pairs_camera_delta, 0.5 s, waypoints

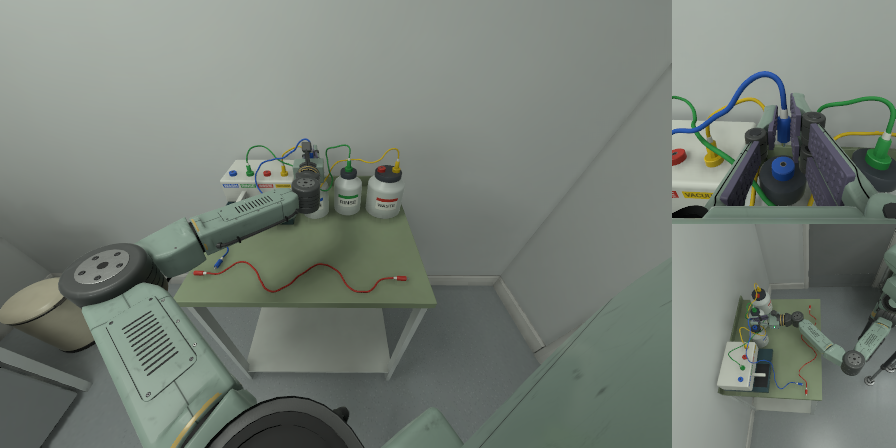R -80 -230 729, -3 -65 76, 100 -3 2, 12. Base. Head -30 41. Camera 556, 0 -75 -66

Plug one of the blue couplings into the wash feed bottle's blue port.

position x=+0 y=+10 z=+9 rotation rx=+0.0 ry=-0.1 rz=-0.1 grip=-12 | base forward=+0 left=-1 turn_left=+0.1 | head pan=+0.4 tilt=-0.1
